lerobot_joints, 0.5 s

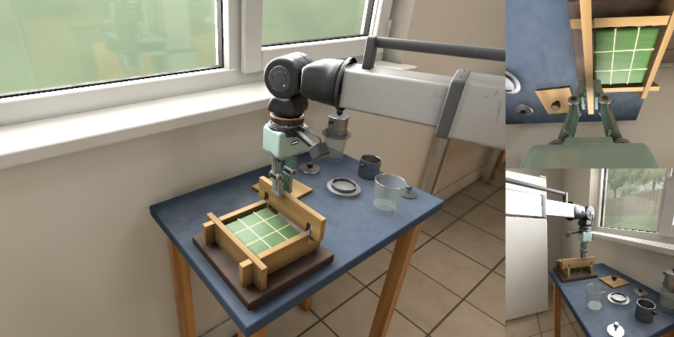R joints 70 90 127 125 0 -90 -160, 289 -670 124, 0 0 -100, 100 -1 0, 11. Torso joints 620. Base. Camera 695 -236 492, -53 -70 -48, -80 59 2
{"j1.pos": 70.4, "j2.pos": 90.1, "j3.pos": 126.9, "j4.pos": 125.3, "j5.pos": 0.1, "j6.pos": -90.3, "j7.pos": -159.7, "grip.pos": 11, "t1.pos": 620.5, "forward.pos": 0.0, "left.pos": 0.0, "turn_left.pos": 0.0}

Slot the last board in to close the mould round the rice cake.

{"j1.pos": 70.3, "j2.pos": 88.2, "j3.pos": 127.6, "j4.pos": 126.0, "j5.pos": 0.1, "j6.pos": -88.4, "j7.pos": -159.6, "grip.pos": 0, "t1.pos": 620.4, "forward.pos": -0.2, "left.pos": 0.0, "turn_left.pos": 0.0}
